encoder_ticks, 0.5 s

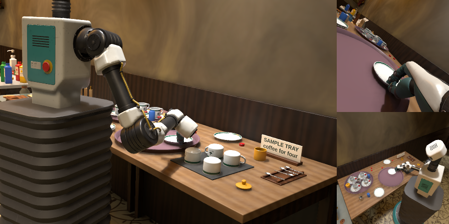R joints -10 32 109 66 -34 -38, 460 -266 828, 43 25 -86, 75 43 50, 0, tips 14 39 124, 25 49 125, 7 51 125, -10 43 56, -22 42 51. Torso joints 369. Base. Camera -963 -1019 1320, 84 49 -22, 51 -86 5
1935,2416,3289,2799,1662,1620,0,14,39,124,25,49,125,7,51,125,-10,43,56,-22,42,51,369,0,0,2048

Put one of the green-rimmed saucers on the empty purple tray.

1937,2410,3283,2799,1660,1613,0,26,71,108,19,36,119,5,34,115,-10,44,56,-22,42,51,369,0,0,2048
